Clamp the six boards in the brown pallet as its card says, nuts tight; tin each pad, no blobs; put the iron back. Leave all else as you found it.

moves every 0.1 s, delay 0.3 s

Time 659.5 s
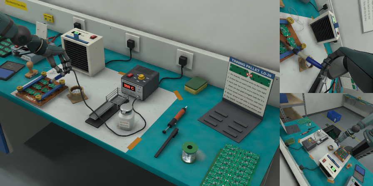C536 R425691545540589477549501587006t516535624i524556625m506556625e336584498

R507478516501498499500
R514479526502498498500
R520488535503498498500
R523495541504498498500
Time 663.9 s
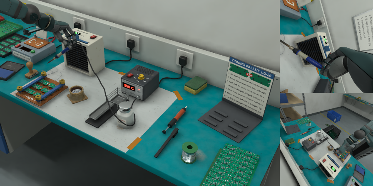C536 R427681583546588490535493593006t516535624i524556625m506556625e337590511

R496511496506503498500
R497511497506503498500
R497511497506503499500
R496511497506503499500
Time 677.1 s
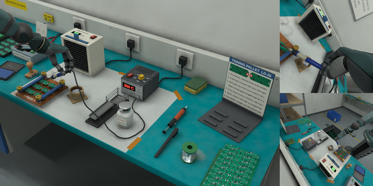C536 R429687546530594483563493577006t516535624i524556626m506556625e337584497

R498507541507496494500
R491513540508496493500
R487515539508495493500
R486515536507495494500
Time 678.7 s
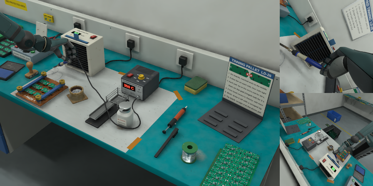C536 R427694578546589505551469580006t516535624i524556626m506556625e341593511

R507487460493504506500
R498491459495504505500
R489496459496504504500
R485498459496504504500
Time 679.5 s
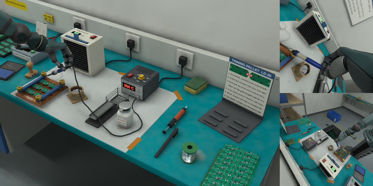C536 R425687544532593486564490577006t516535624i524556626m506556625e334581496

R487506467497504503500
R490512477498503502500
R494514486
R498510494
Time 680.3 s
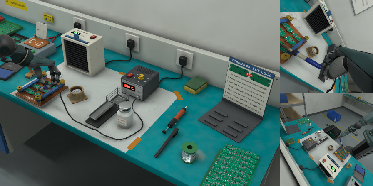C536 R416692525527594479569496572006t516535624i524556626m506556625e330578489

Ri497489496m500495498
R500500500
R500503503
R500506506
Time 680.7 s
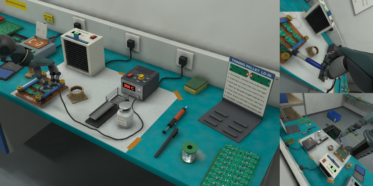C536 R416692525527594479569497572006t516535624i524556626m506556625e330577489

R500507505500499500500
R501506502
hold
R500501500
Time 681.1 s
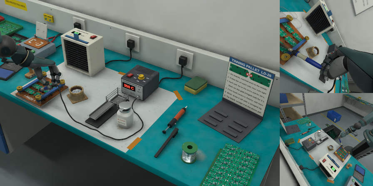C536 R416694526527594479569496572006t516535624i524556626m507556625e331579490

hold
hold
hold
hold
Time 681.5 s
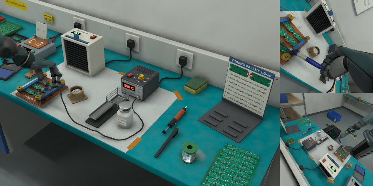C536 R416695526527594479569496573006t516535624i524556626m507556625e332579491

hold
hold
hold
hold
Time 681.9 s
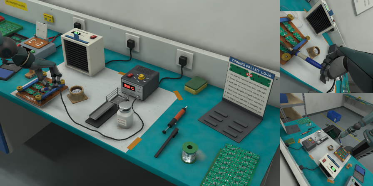C536 R416695526527594479569496573006t516535624i524556626m507556625e332579491

hold
hold
hold
R501491502
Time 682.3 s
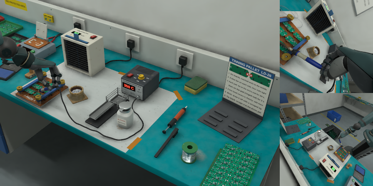C536 R416695526527594479569496573006t516535624i524556626m507556625e332579491

R502483507500499500500
R507481517501498499500
R513484527502497498500
R517492535503496497500
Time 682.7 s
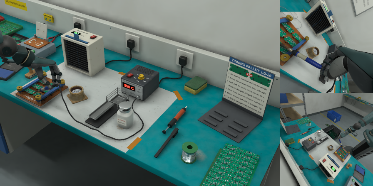C536 R417692528527594480568496573006t516535624i524556626m507556625e330578490

R517498539503496496500
R517500540504496496500
R517500540504496496500
R516500540504496495500
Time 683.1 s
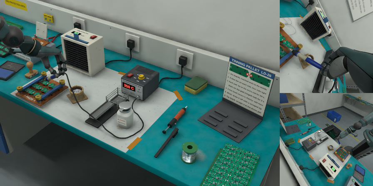C536 R424688542532594484564491576006t516535624i524556626m507556625e333581495

R513502541505496495500
R503507541506496495500
R494511540507495494500
R488514539507495493500
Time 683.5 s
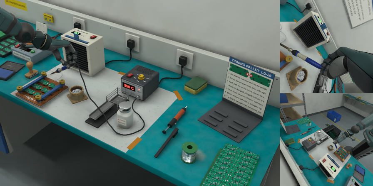C536 R431688559538592492559483579006t516535624i524556626m507556625e339587502

R486515537508495493500
R487515527506496495500
R489514516504497497500
R493509508
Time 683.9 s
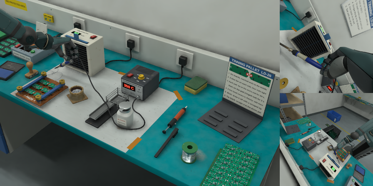C536 R428693576547588504551469580006t516535624i524556626m507556625e341593510

hold
hold
hold
hold
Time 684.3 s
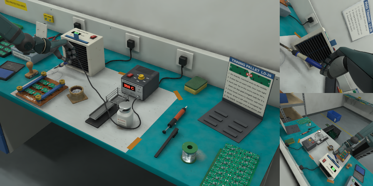C536 R425698581549587508548465580006t516535624i524556626m507556625e342596514

hold
hold
hold
hold
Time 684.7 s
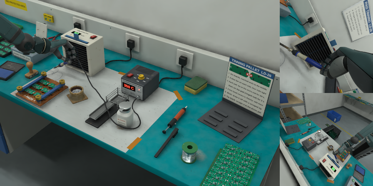C536 R425698581549587508548465580006t516535624i524556626m507556625e342596514

hold
hold
hold
hold
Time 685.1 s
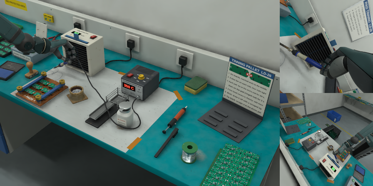C536 R425698581549587508548465580006t516535624i524556626m507556625e342596513

hold
hold
hold
hold
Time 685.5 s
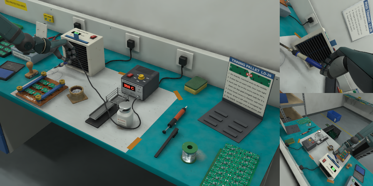C536 R425698581549587508548465580006t516535624i524556626m507556625e342596513

hold
hold
hold
hold
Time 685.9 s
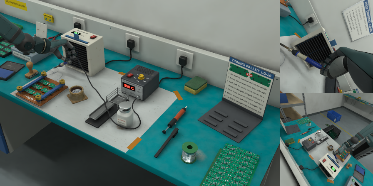C536 R425698581549587508548465580006t516535624i524556626m507556625e342596513

hold
hold
hold
hold
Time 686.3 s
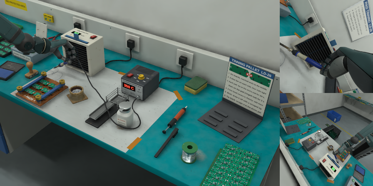C536 R425698581549587508548465580006t516535624i524556626m507556625e342596513

R500500504
R501501509500499500500
R501502510500499500500
R500502509500499500500
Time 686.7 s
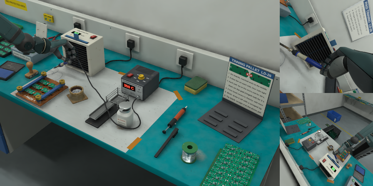C536 R425698582549587509548465581006t516535624i524556626m507556625e342596514

R500501506
hold
hold
hold
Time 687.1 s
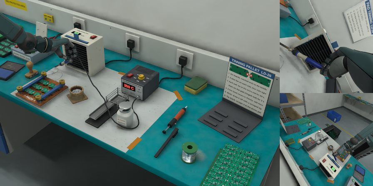C536 R426698585549587509547465581006t516535624i524556626m507556625e343598515

hold
hold
R500501501
R500502502
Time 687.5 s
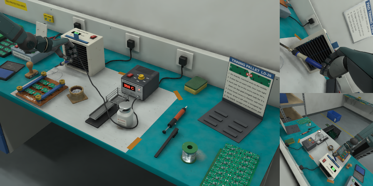C536 R426698585549587509547465581006t516535624i524556626m507556625e343598516

R500502502
R500502500
hold
R500501500500500500500
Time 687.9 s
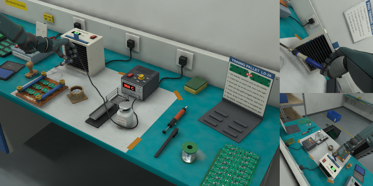C536 R426699586549587509547465581006t516535624i524556626m507556625e343598516

R500500500
hold
hold
hold
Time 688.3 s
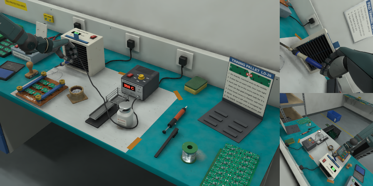C536 R426700586549587509547465581006t516535624i524556626m507556625e343599516

hold
hold
R499495497
R497492494
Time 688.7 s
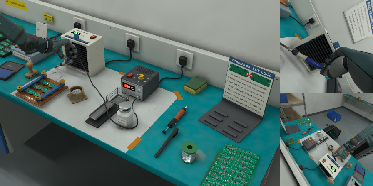C536 R426700586549587509547465581006t516535624i524556626m507556625e343599516

R496493490500501500500
R496497488
R498499492500501500500
hold
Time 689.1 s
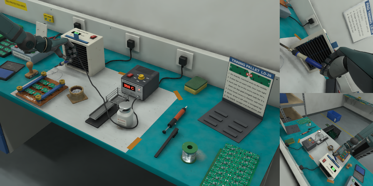C536 R425697583549587509547465581006t516535624i524556626m507556625e342596514

hold
Rt503515495i498490496m499494497
hold
R501497498
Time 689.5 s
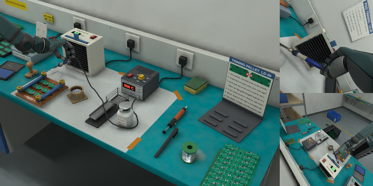C536 R424697581549587509548465581006t516535624i524556626m507556625e341595513

R505490493499501501500
R509483485497503503500
R511482473495504505500
R512484465494505506500
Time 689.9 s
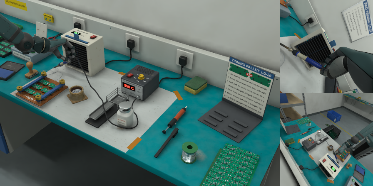C536 R425695580549587508549466580006t516535624i524556626m506556625e341594512

R511486461494505506500
R507489460494505506500
R499493459495505506500
R492496458496505505500
